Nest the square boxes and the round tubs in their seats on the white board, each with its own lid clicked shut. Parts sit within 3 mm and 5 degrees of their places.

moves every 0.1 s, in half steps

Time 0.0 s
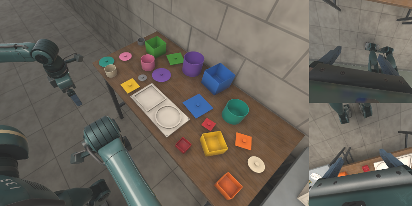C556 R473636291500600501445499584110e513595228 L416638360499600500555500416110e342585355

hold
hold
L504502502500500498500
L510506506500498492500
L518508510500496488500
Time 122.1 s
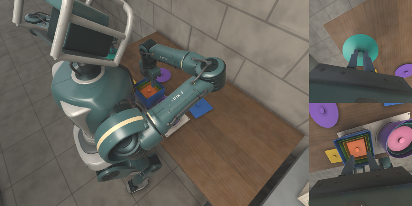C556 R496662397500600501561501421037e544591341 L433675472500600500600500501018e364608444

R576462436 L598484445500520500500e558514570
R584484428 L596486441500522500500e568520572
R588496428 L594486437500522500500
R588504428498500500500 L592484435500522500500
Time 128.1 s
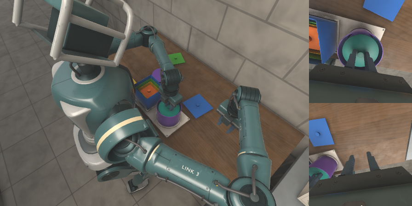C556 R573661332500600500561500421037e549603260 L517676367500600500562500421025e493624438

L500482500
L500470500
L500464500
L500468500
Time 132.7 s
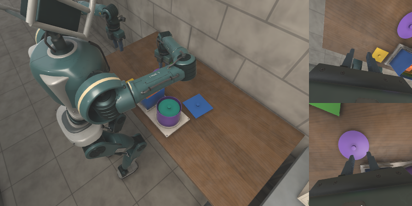C556 R512684444500600500572500431037e528612372 L446661465500600499573499432038e380617500

R485532532 L492498518
R494524512 L498500506
R500516502
R502510498
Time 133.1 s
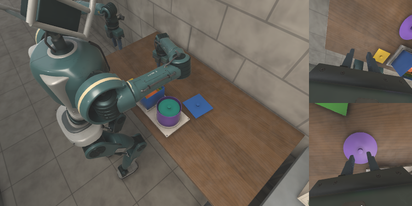C556 R510689448500600500572500431037e526615376 L445661467500600500573500432038e378617500

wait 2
R500500500
hold
R500502500
R500510500
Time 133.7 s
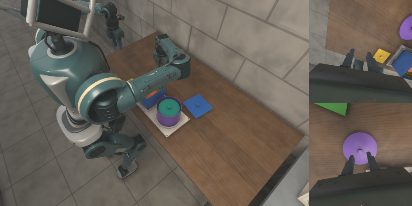C556 R511690448500600500572500431037e526616376 L445661467500600500573500432038e378617500

R500520500
R498530500
R500536500
R500530500
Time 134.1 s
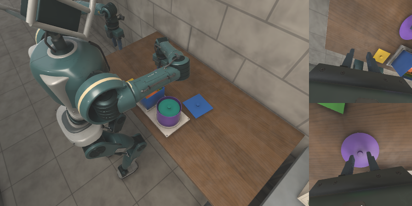C556 R511696448500600500572500431037e525619377 L445661467500600500573500432038e378617500

R500520500502500500475
R500510502
R500506500
hold
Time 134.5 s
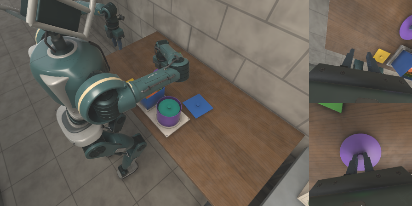C556 R511698448500600501572501431018e525621377 L445661467500600500573500432038e378617500

hold
R500488500 L504506490500496500500
R500472500 L509514476500492500500
R500442500 L517526454500484500500e542504505
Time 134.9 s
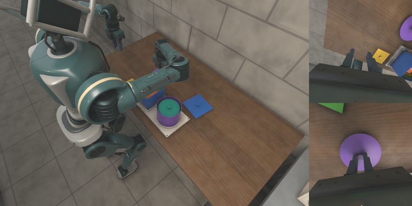C556 R510696448500600501572501431017e525619377 L446662464500600500575500434038e380617500

R500418498 L524536437500478500500
R500406486e510442484 L530542423500472500500
R501404472 L532548415500470500500
R501416448 L532550413500470500500
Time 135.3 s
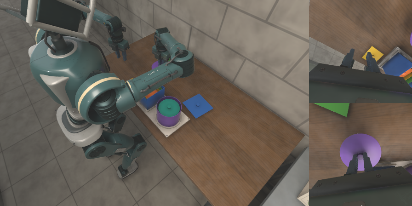C556 R510677445500600501572501431017e528608372 L451671449500600500586500449038e397621500

R502434426 L532550415500470500500
R503452408 L534550415500468498500
R501466400498500500500 L532550419500470498500
R501478396 L526550435500476500500
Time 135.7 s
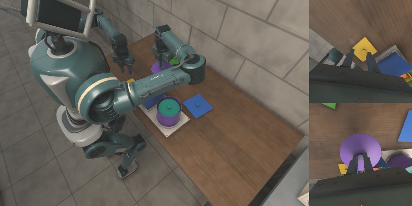C556 R511666427500600502572501431017e534601355 L458682431500600500595500469038e418630494

R503486394 L517546454500482500500
R503490392 L509536476
R501490392 L502524492
R501490392e499496392 L500514500
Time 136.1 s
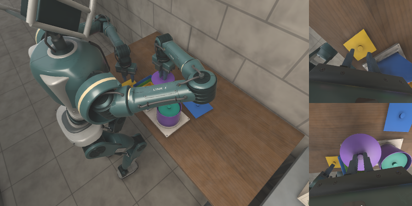C556 R511663404500600501572501431017e537599334 L460690425500600500597500477038e424635490

R501490392 L500508500
R501494394
R501498398
R500504416
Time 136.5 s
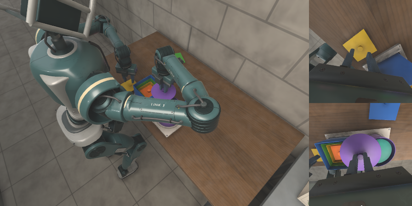C556 R511662382500600501572501431017e534601310 L460691424500600500597500477038e423636490

R502510442
R501516470
R500518488500500500500
R500516498
